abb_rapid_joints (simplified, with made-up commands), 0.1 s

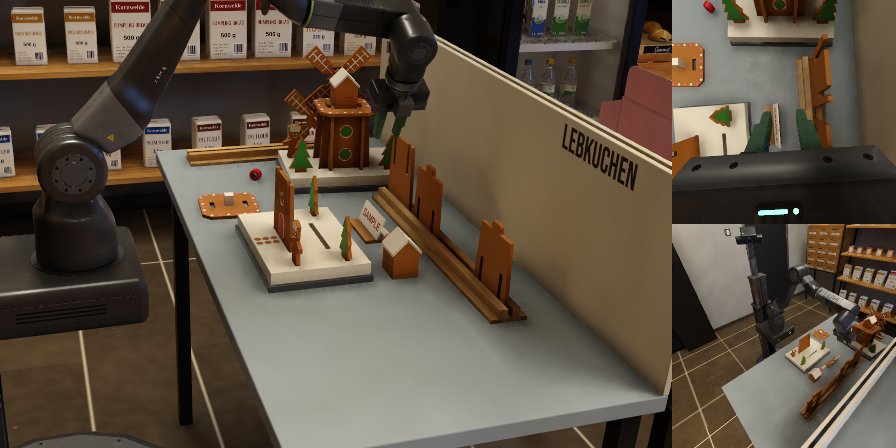R joints -1 45 54 26 82 -93, 677 47 211, 0 44 -90, 100 -1 0, 30. Torso joints 426. Base. Camera -9 -1570 775, 31 86 -40, 95 -32 4
MoveAbsJ [-0.7,45.2,53.6,26.2,81.5,-92.8], v10, fine, tool0;
g_MoveTo 29.8;
Set_torso [426.3];
Set_base [0.0,0.0,0.0];

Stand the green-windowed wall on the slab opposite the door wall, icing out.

MoveAbsJ [-2.6,50.9,43.2,26.1,84.6,-89.1], v500, fine, tool0;
Set_base [0.1,0.0,0.0];
